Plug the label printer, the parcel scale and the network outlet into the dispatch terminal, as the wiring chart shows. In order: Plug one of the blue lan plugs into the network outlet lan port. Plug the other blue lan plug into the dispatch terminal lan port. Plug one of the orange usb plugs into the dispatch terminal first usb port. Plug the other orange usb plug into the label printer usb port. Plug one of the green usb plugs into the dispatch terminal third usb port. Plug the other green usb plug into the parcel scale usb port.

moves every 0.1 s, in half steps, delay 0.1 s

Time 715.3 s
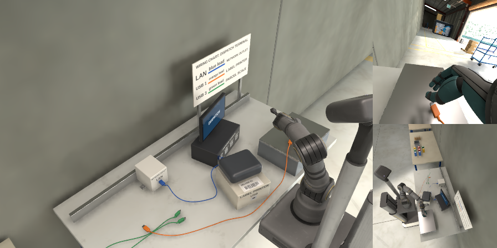C540 R611757546493587548595491530012t513527604i518551606m503552605e592691441

R473500500470442470500t500508498i500493498m500497499
R472502499470442470500t500501500i500499500m500499500
R470502497470442470500t500506498i500496498m500497499
R472502496472442472500t501511496i499493497m500495498
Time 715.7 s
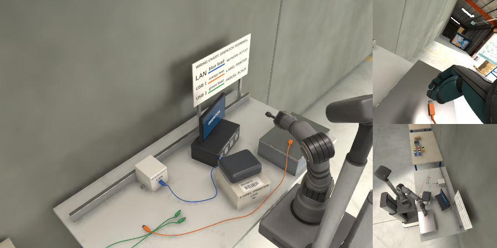C540 R606758545495595530577484562004t513532603i518546605m503549605e598689441

R471502494473440470500t500497501i500503501m500501500
R472504493476440471500
R471504492476440471500
R471506492476440471500m500501501
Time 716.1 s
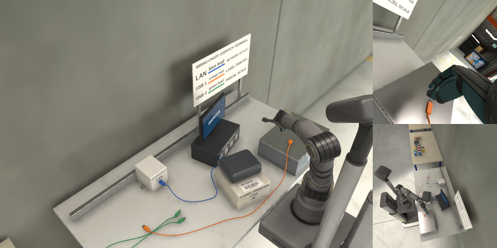C540 R602758544504599516550485585007t513530604i517549605m503549605e602688441

R471506492476440471500
R472508490476438471500
R472510490476438471500
R474510489476438471500
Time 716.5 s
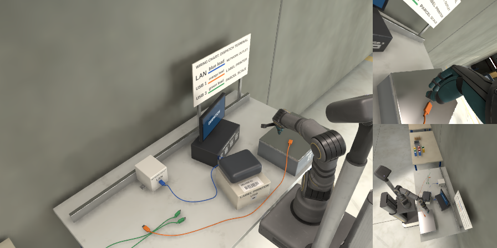C540 R598759542515599507522490597008t513529604i518549605m503550605e605687441

R474512489479438471500
R474516486479438471500
R472518485480438472500
R474520483481438471500
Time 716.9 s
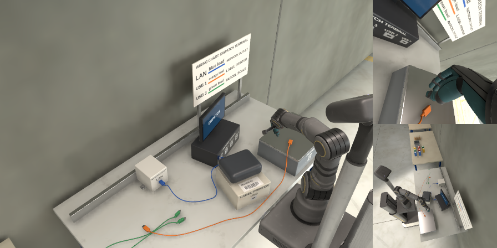C540 R594761539531595503484502599008t513529604i518549605m503550605e609687443

R474520483481438471500
R477520483481438471500
R478518482480438472500
R479516484479436474500
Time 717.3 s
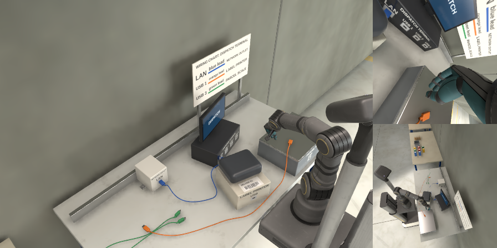C540 R591764536544590506454517587008t513529604i518549605m503550605e611686445

R481514482477436475500
R482516484478436476500
R484520482480438478500
R486530485481442479500
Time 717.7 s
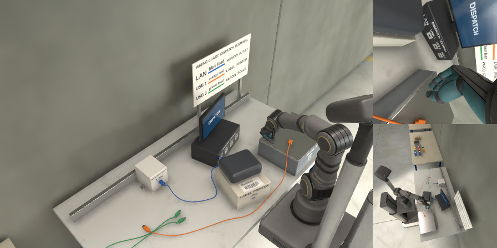C540 R588767534552584512431533564008t513529604i518549605m503550605e613686448

R489544488484448482500
R492556491486458485500
R495562494489470488500
R496554496493480493500
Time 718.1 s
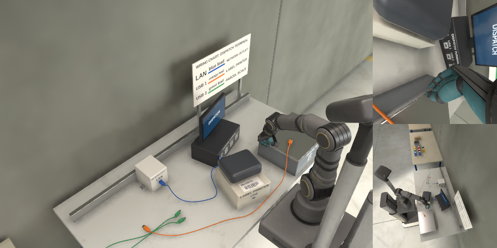C540 R587773532556581519422543545008t513529604i518549605m503550605e612686451

R499536499
hold
hold
hold
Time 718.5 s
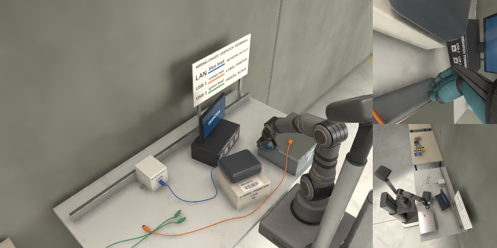C540 R587778532556580521420546538008t513529604i518549605m503550605e611686456

hold
R500516503t500504500i500495500m500495500
R500532503
R500542503t500504500i500494500m500495500
R501542504t500504500i500495500m500495500
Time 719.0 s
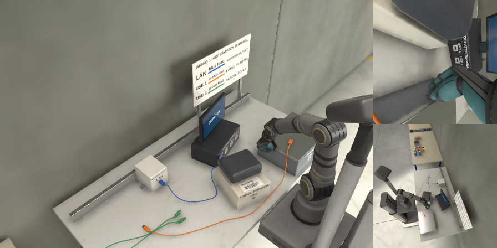C540 R587782532556580521420546538000t513532604i518545606m503545605e611686458

R508530509t500504500m500497500
R515518516m500499499
R523508522t500505498i500495498m500498499
R526504525t500506498m500498499
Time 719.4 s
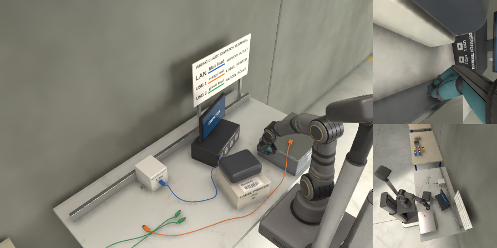C540 R588786533556580521420546538000t513534605i518543606m504542604e610686461

R533502533t500503499i499496499
R539502540i499497499
R546500545
R549500547
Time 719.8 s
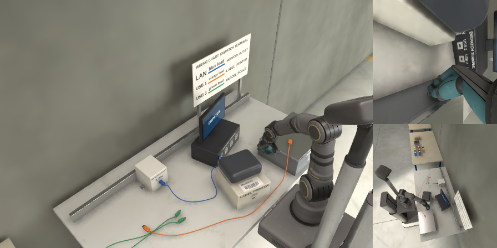C540 R589786535556580521420546537000t512535604i518542606m504543603e610687462

R553502549
R555504548
R551504540
R541504530501504499500
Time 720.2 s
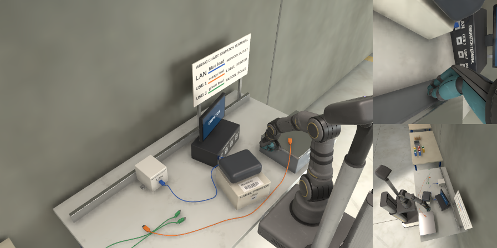C540 R592786539555580521419546537000t512534604i518542605m504545604e610687465

hold
hold
hold
hold
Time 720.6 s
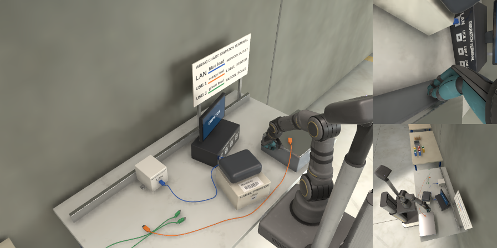C540 R594786541556580521419546537000t512534604i518542605m504546605e611687466

hold
hold
R506500500500502500500t501502499i500499499m500497500
R492494491t501494500i500507501m499505501
R485480487500500500500t500485500i501516501m499512500
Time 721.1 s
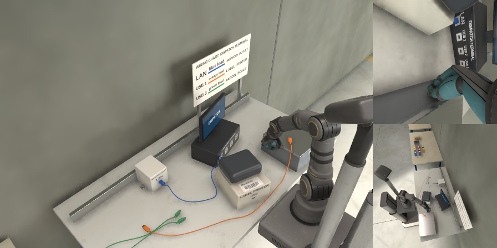C540 R594785541556580522419546537000t512534604i518543605m504546605e611687465

R482462486t500483500i501518500m500516500
R485438489t500487500i500514499m500512500
R494428497500498503500
R500442500
